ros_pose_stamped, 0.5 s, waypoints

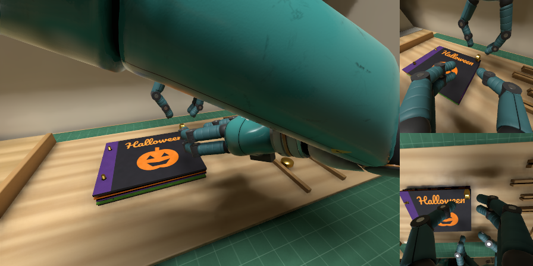R 551 -101 98, -1 0 -100, 3 -100 0, 37, tips 0 -28 145, 12 27 147, -12 27 147. L 447 -114 94, 83 42 -37, 45 -89 -1, 38, tips 0 28 146, 12 -27 147, -12 -27 147. Base. Head -19 30. Camera 193 -29 245, 82 -28 -50, -32 -95 0
right_pose: {position: {x: 0.5513, y: -0.1014, z: 0.0977}, orientation: {x: -1.000, y: -0.013, z: 0.007, w: 0.002}}
right_gripper: {position: 0.0375}
right_thumb: {thumb_x: 0.0000, thumb_y: -0.0279, thumb_z: 0.1453}
right_index: {index_x: 0.0115, index_y: 0.0267, index_z: 0.1466}
right_middle: {middle_x: -0.0115, middle_y: 0.0265, middle_z: 0.1467}
left_pose: {position: {x: 0.4466, y: -0.1142, z: 0.0936}, orientation: {x: -0.807, y: -0.188, z: -0.543, w: 0.134}}
left_gripper: {position: 0.0380}
left_thumb: {thumb_x: 0.0000, thumb_y: 0.0280, thumb_z: 0.1456}
left_index: {index_x: 0.0115, index_y: -0.0271, index_z: 0.1468}
left_middle: {middle_x: -0.0115, middle_y: -0.0270, middle_z: 0.1467}
base: {forward: 0.0000, left: 0.0000, turn_left: 0.000}
head: {pan: -0.324, tilt: 0.525}

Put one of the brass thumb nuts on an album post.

right_pose: {position: {x: 0.5547, y: -0.1011, z: 0.0525}, orientation: {x: -1.000, y: -0.013, z: 0.008, w: -0.002}}
right_gripper: {position: 0.0378}
right_thumb: {thumb_x: 0.0000, thumb_y: -0.0289, thumb_z: 0.1452}
right_index: {index_x: 0.0115, index_y: 0.0275, index_z: 0.1463}
right_middle: {middle_x: -0.0115, middle_y: 0.0267, middle_z: 0.1470}
left_gripper: {position: 0.0381}
left_thumb: {thumb_x: 0.0000, thumb_y: 0.0277, thumb_z: 0.1459}
left_index: {index_x: 0.0115, index_y: -0.0274, index_z: 0.1468}
left_middle: {middle_x: -0.0115, middle_y: -0.0273, middle_z: 0.1467}
base: {forward: 0.0001, left: 0.0000, turn_left: 0.000}
